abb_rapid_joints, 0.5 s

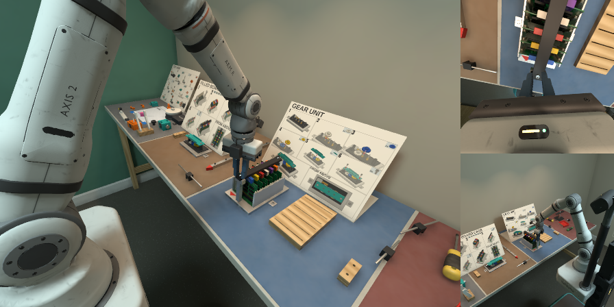R joints -10 24 115 0 41 167, 521 81 128, 0 0 -100, 38 -92 0, 17. Torso joints 484. Base. Camera 171 -338 517, 51 70 -51, 82 -58 3
MoveAbsJ [-9.9,23.7,115.0,0.2,41.3,167.4], vmax, fine, tool0;
g_MoveTo 17.4;
Set_torso [484.4];
Set_base [0.0,0.0,0.0];

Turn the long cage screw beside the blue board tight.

MoveAbsJ [-9.7,20.8,114.2,0.1,45.0,167.1], vmax, fine, tool0;
g_MoveTo 14.8;
Set_base [0.1,0.0,0.0];
